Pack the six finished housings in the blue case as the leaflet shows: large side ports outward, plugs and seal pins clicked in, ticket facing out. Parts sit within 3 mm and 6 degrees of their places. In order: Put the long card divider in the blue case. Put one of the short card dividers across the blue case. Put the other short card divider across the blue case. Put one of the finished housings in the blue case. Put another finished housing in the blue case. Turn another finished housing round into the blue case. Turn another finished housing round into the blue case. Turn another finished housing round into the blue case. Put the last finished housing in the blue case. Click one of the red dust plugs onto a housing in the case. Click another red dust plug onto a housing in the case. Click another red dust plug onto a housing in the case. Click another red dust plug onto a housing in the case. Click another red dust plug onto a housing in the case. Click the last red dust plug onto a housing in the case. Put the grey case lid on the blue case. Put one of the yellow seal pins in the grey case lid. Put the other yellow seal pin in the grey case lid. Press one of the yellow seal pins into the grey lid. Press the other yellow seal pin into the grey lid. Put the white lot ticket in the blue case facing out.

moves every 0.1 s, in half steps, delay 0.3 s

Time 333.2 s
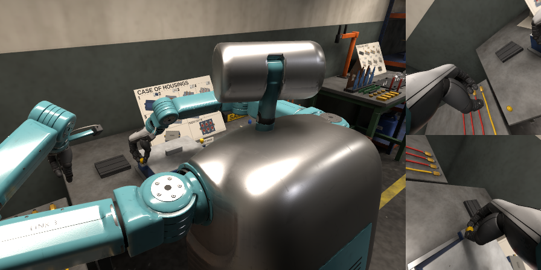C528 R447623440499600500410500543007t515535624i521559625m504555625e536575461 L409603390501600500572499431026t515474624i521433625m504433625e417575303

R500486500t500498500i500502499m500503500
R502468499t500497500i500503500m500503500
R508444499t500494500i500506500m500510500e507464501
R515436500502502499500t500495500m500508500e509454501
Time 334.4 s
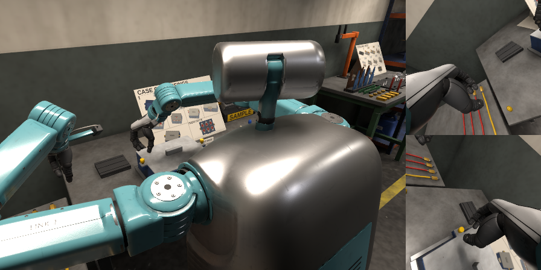C528 R450612440500600500410500544025t515527624i521567625m504566626e538568462 L409603390501600500572499431026t515474624i521433625m504433625e417575303

Rt528515497i501522501m500512503
Rt547533485i503550492m499545502
Rt547551469i504562479m500564493
Rt523559457i504551474m500571475
Rt496550461i502529479
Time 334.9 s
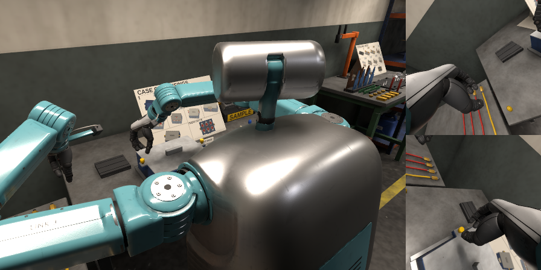C528 R450612440500600500410500544028t530533624i522579627m504573627e538568462 L409603390501600500572499431026t515474624i521433625m504433625e417575303

Rt486530476i501513489
Rt489512491i500498502m500505495
Rt497497504i498460519m500477516
Rt499483516i495414504m501420517
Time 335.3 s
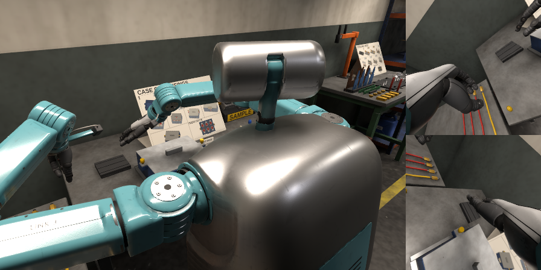C528 R450612440500600500410500544032t565596579i526638602m504649607e538568462 L409603390501600500572499431026t515474624i521433625m504433625e417575303

Rt490472523i495409463m501393479
Rt479469520i497441445m501416443
Rt480477513
Rt486488506
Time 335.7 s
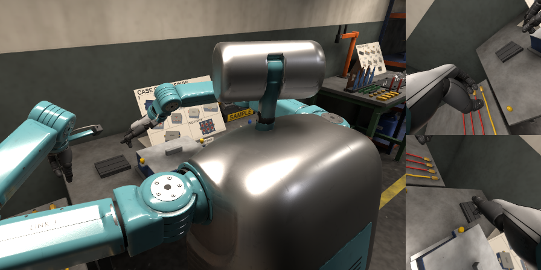C528 R450612440500600500410500543000t557593586i522579617m504601627e538568462 L409603390501600500572499431026t515474624i521433625m504433625e417575303

Rt495495502i500501496m500500491
Rt498497501
R499506498t499498500
R500518494
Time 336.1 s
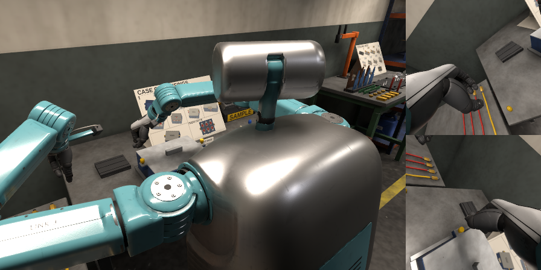C528 R450612440500600500410500543000t536567602i521541564m505540566e538568462 L409603390501600500572499431026t515474624i521433625m504433625e417575303

R502536488
R503552481
R503558481498500501500
R502552484
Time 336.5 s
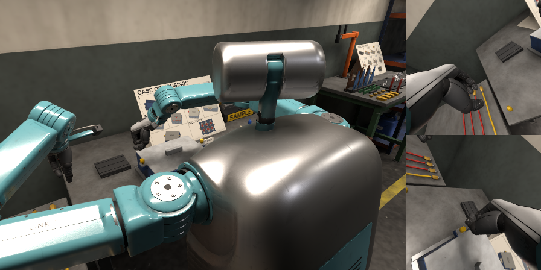C528 R450616438500600500410500543000t535565602i521542564m505540564e538570462 L409603390501600500572499431026t515474624i521433625m504433625e417575303

R503540490
R502532495
R500526500e497508499
R500522500
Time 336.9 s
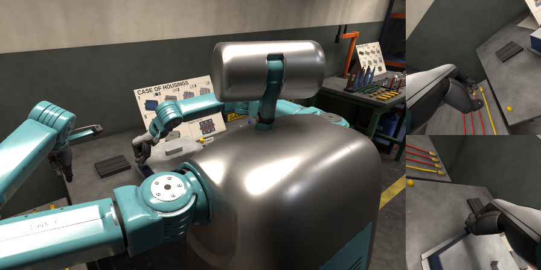C528 R451626435500600500410500543000t535565602i521542564m505540564e537575462 L409603390501600500572499431026t515474624i521433625m504433625e417575303

R500522500
R503528501
R503530501m501501501
hold
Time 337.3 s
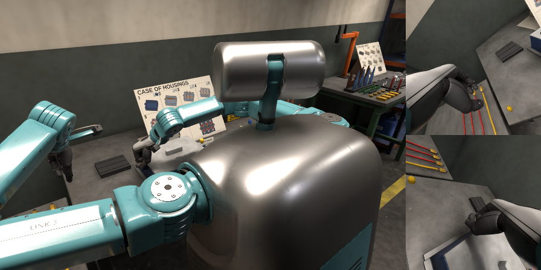C528 R451630435499600500410499543000t535565602i521542564m505540563e537577462 L409603390501600500572500431026t515474624i521433625m504433625e417575303

R502512499m500501502
R502500499
R501482502m500501502
R500460506m500501502
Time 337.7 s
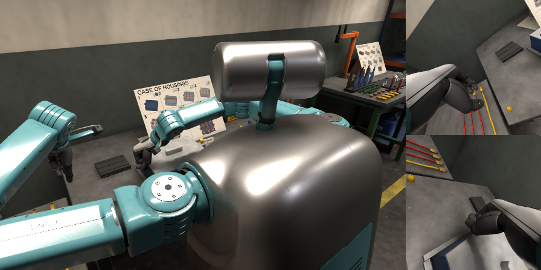C528 R451631435498600501410498543000t535565602i521542564m506540563e537579462 L409603390501600500572499431026t515474624i521433625m504433625e417575303

R499440513m500500501
R497432519m500500499e504460500
R495438519e504460498
R497454514
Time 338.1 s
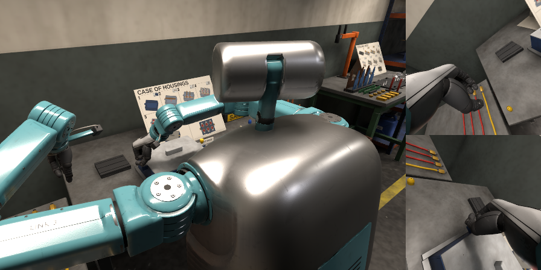C528 R451626436500600500410500543000t535565602i521542564m506541565e537577462 L408603390501600500572499431026t515474624i521433625m504433625e417575303

R499474509
R500490504
hold
hold
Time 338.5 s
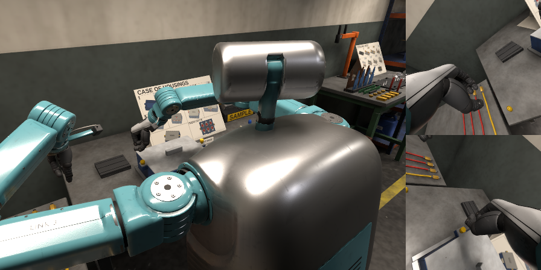C528 R450614439500600499410500543000t535565602i521542564m506541564e538570462 L409603390501600500572499431026t515474624i521433625m504433625e417575303

hold
R509498507
R524494516
R544488529
R560484540
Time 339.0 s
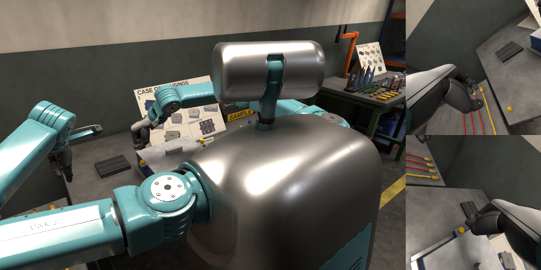C528 R450614440500600500410500543000t535565602i521542564m506541564e539569462 L409603390501600500572499431026t515474624i521433625m504433625e417575303

R572482550
R581482556e586492541
R586484558e592492536
R589484559e596494530
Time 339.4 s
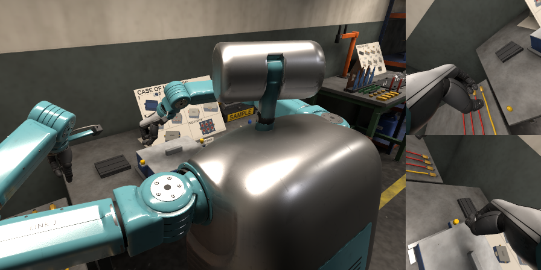C528 R458611445500600500410500543000t535565602i521542564m506541564e547568467 L408603390501600500572499431026t515474624i521433625m504433625e417575303

R589484559
R587488560501500497500
R588492561
R587498560
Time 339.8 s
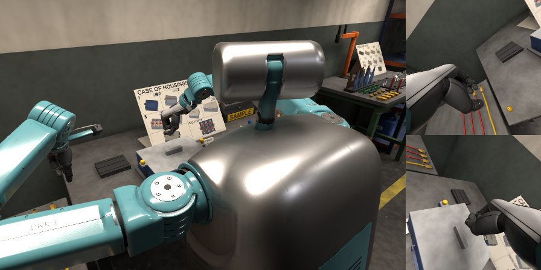C528 R476608457499600500410499543000t535565602i521542564m506541564e566567475 L409603390501600500572500431026t515474624i521433625m504433625e417575303

R578510553
R562522542
R537528526
R513528512e521506498
